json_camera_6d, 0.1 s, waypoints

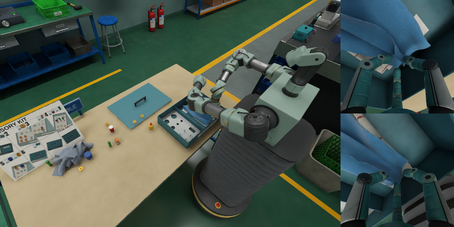R 312 11 1321, 1 69 73, 79 45 -43, 31, tips 0 -23 147, 20 12 146, -20 12 147. L 178 -93 1423, -13 57 81, -91 26 -33, 29, tips 0 23 146, 20 -11 146, -19 -11 146. Base. Camera 1062, 5 -64 -77
{"right": {"position": [0.312, 0.011, 1.321], "rotation": [0.616, -0.575, 0.538, 0.787, 0.446, -0.426], "gripper": 0.031, "thumb": [0.000, -0.023, 0.147], "index": [0.020, 0.012, 0.146], "middle": [-0.020, 0.012, 0.147]}, "left": {"position": [0.178, -0.093, 1.423], "rotation": [0.394, 0.779, -0.488, -0.910, 0.256, -0.326], "gripper": 0.029, "thumb": [0.000, 0.023, 0.146], "index": [0.020, -0.011, 0.146], "middle": [-0.019, -0.011, 0.146]}, "base": [0.000, 0.000, 0.000]}

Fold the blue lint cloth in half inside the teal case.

{"right": {"position": [0.313, 0.001, 1.311], "rotation": [0.611, -0.580, 0.539, 0.792, 0.442, -0.422], "gripper": 0.032, "thumb": [0.000, -0.024, 0.147], "index": [0.021, 0.012, 0.146], "middle": [-0.021, 0.012, 0.147]}, "left": {"position": [0.180, -0.101, 1.412], "rotation": [0.398, 0.778, -0.486, -0.909, 0.261, -0.326], "gripper": 0.029, "thumb": [0.000, 0.023, 0.147], "index": [0.020, -0.011, 0.147], "middle": [-0.019, -0.011, 0.146]}, "base": [0.000, -0.001, 0.000]}
